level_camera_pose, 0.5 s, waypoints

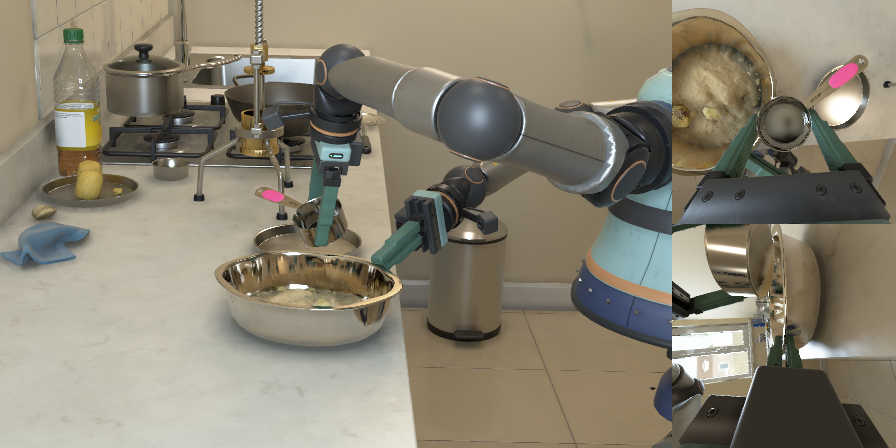R 72 507 1380, -56 23 -79, 19 97 15, 4. L -16 467 1430, -13 96 25, -16 -27 95, 69. Camera 1474, 1 31 95, 100 -2 0
R518627595444523421519597515004 L496617608487596525484473595069

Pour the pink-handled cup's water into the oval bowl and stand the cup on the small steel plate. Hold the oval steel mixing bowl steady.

R518627595444523421520597514000 L494617620481594528520476595060
